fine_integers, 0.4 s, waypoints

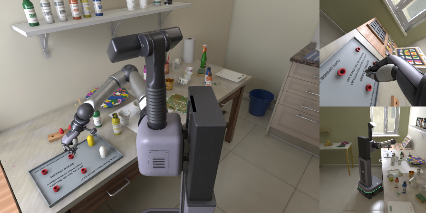R 442 -98 108, 0 0 -100, 82 58 0, 0, tips 13 38 104, 20 42 105, 5 42 105, -8 34 54. Base. Camera 20 554 784, 3 -83 -55, -100 -2 -2
44229,-9810,10781,14409,27877,-25,0,1275,3750,10405,2031,4155,10541,522,4213,10497,-842,3378,5356,0,0,0

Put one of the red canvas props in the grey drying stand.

49153,-16174,10910,17298,26208,-4,3400,1281,1476,10481,2099,6431,10654,522,6215,10575,-842,3378,5475,32,18,9
